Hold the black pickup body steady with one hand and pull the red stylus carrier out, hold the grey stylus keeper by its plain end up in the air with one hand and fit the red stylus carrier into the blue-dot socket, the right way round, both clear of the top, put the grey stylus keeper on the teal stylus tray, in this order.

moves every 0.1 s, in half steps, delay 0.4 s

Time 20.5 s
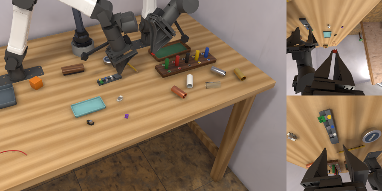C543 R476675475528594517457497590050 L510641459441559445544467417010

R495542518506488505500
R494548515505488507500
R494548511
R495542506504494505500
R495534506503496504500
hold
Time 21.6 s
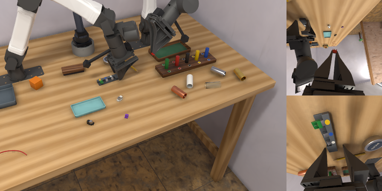C543 R476684477525595522451493587050 L510641459441559445544467417010

R495512504501498503460
R496512503501498503461
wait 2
R495506504
R496496503502496501500
R495478502498494499500
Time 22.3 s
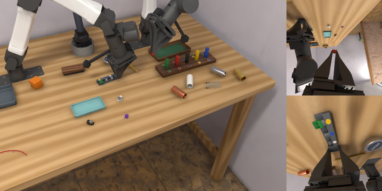C543 R476684478525595522451493587025 L510641459441559445544467417010

R493458505496488495500
R489444503489480490500
R493438505483472480500 L497498505
R493442505479466476500 L486498509500506500500
R487456504478466477500 L474498511500510500500
R480470503477466479500 L453496516501518498500
R478476502476466481500 L433494520501524498500
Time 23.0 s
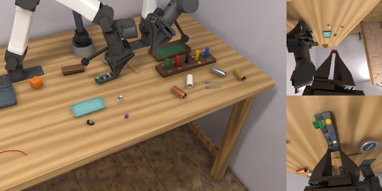C543 R474678478525595519443498582025 L509641459441559445544467417010

R480476503476464481500 L424496526501530498500
R483474502477464479500 L424496526501530498500
R485472503478464477500 L422496525501530498500
R483474502478466477500 L422494525501530498500
R485474503478466477500 L422492525498530499500
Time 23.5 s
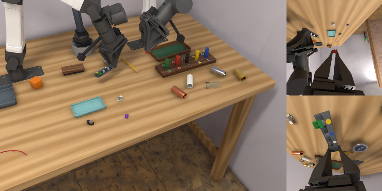C543 R471672479535593512426519565025 L500640461436560453534467412010

R485476503477466479500 L423488523498530499500
R485476503477466479500 L424488521499530497500
R485476503475466478500 L424488521499530497500
R485474503476466476500 L422494520499530497500
R484474505476466476500 L425500519501530498500
